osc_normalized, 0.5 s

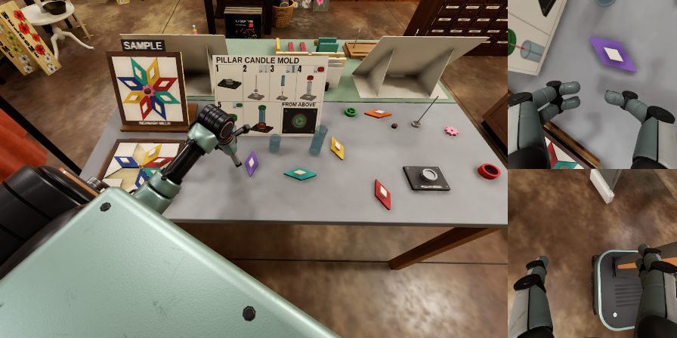R -110 -312 631, -60 16 -78, -2 98 22, 126, tips 0 -75 146, 12 74 147, -12 74 147. L 499 366 933, 33 10 -94, -48 -84 -26, 31, tips 0 25 129, 12 -23 130, -12 -24 130. Base. Head 32 55. Camera 112 39 1553, 49 30 -82, 53 -85 0

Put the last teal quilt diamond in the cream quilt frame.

[0.001, -0.002, -0.001, 0.000, 0.000, 0.000, -1.00, 0.000, 0.000, 0.000, 0.000, 0.000, 0.000, 0.000, 0.000, 0.000, 0.342, -0.774, -0.004, 0.002, 0.071, -0.457, 0.50, 0.000, 0.000, 0.000, 0.000, 0.000, 0.000, 0.000, 0.000, 0.000, 0.000, 0.000, 0.000, 0.000, 0.000]
